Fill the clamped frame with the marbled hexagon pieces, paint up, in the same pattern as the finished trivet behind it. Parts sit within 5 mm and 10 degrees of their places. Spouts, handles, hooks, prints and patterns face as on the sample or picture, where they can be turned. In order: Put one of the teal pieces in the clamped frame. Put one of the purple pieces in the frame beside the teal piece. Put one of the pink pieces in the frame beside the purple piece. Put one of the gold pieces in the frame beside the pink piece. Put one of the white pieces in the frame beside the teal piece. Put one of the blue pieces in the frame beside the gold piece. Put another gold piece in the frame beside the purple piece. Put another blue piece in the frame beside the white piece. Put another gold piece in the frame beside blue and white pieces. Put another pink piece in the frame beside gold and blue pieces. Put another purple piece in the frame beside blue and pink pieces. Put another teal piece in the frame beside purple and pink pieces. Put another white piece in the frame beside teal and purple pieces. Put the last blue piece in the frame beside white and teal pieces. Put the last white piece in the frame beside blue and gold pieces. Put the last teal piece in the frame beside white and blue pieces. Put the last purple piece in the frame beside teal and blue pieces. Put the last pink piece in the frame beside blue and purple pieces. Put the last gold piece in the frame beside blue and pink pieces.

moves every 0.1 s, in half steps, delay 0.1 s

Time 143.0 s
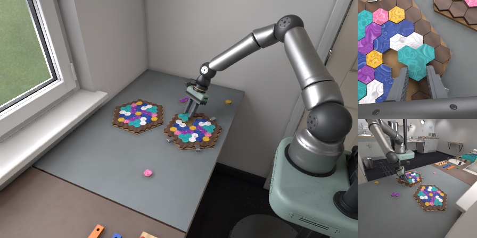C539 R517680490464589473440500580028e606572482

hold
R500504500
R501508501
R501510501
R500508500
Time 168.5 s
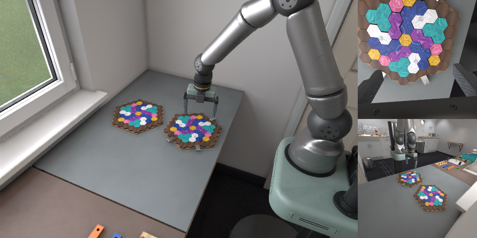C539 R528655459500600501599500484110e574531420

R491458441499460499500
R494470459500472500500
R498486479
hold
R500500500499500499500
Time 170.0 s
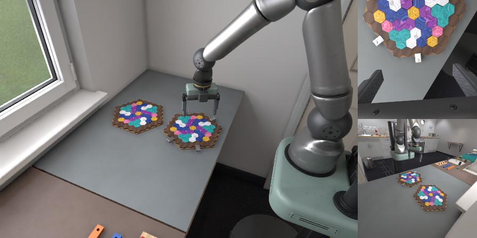C539 R526646447500600500599500512110e583526413

hold
hold
hold
hold
hold
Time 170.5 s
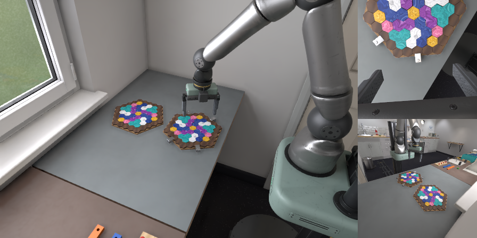C539 R526646447500600500599500512110e583526413

done
